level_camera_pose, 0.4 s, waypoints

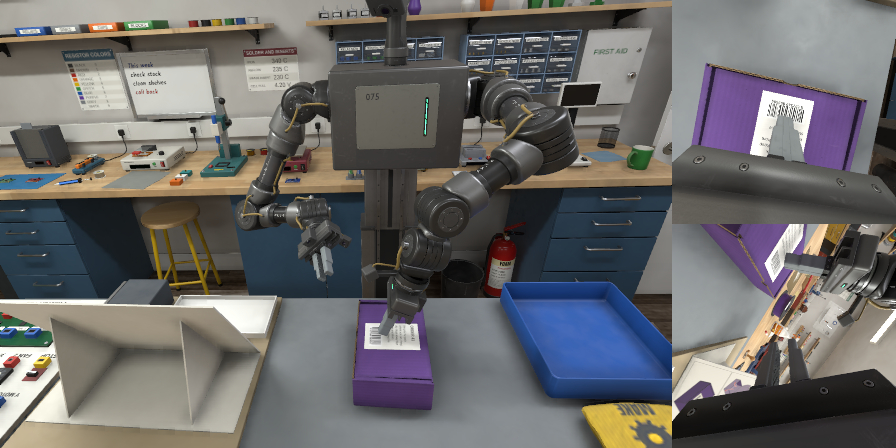R -49 498 704, 14 25 -96, 71 -70 -7, 13. L 75 578 606, -35 94 2, 11 2 99, 0. Base. Camera 673, -2 47 88, 100 5 0
R488625426514525404571430493013 L519644401465594502511502599000 B500500500

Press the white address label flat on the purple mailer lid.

L518646401465594502511502599000
